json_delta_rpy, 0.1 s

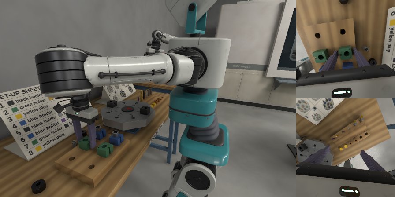R 402 -339 268, 6 5 -100, -62 -78 -8, 128. L 424 314 61, 0 -1 -100, 100 3 0, 64. Base. Camera -45 691 472, 40 -85 -35, -90 -43 2

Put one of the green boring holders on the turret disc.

{"left": {"grip": 0.18}}
